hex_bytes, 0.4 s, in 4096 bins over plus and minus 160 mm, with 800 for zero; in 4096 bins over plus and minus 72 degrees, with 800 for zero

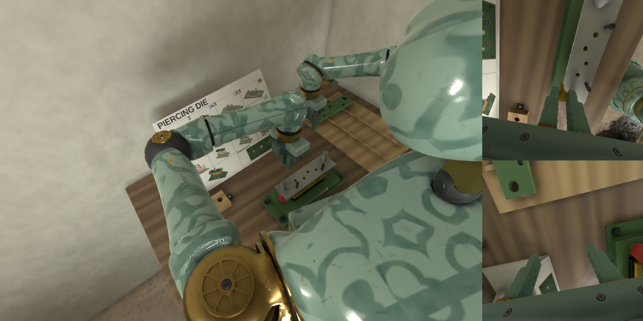R 159 664 669, 0 100 0, 57 0 -82, 68. L 65 611 450, -1 100 0, 57 0 -82, 12. Base. Camera 779, -9 79 61, 99 12 0

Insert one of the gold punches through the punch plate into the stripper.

80080080080080080061FACE94785F800800800FFF800800800
